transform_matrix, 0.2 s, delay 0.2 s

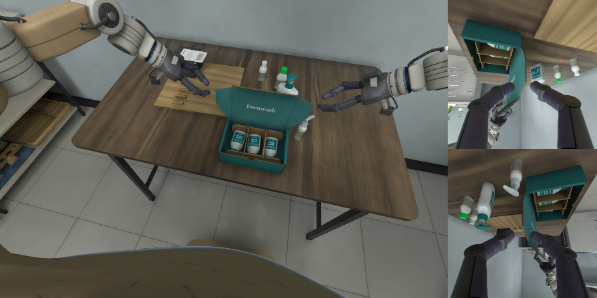R 564 -180 216, 23 68 -69, -95 31 0, 24, tips 0 -20 146, 0 20 147. L 562 167 208, 21 -69 -69, 95 30 0, 24, tips 0 21 146, 0 -20 146. Base. Head 12 57. Camera 89 14 632, 53 11 -84, 20 -98 0
right matrix: -0.217 -0.950 0.226 0.564 -0.658 0.314 0.685 -0.180 -0.721 0.000 -0.693 0.216; gripper: 0.024; thumb: 0.000 -0.020 0.146; index: 0.000 0.020 0.147
left matrix: -0.210 0.954 0.213 0.562 0.661 0.299 -0.689 0.167 -0.721 -0.004 -0.693 0.208; gripper: 0.024; thumb: 0.000 0.021 0.146; index: 0.000 -0.020 0.146
base: 0.000 0.000 0.000
head: 0.201 0.999

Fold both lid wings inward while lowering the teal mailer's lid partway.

right matrix: -0.210 -0.945 0.250 0.565 -0.658 0.326 0.679 -0.167 -0.723 -0.022 -0.691 0.192; thumb: 0.000 -0.021 0.146
left matrix: -0.186 0.957 0.224 0.571 0.666 0.291 -0.687 0.147 -0.722 0.022 -0.691 0.192
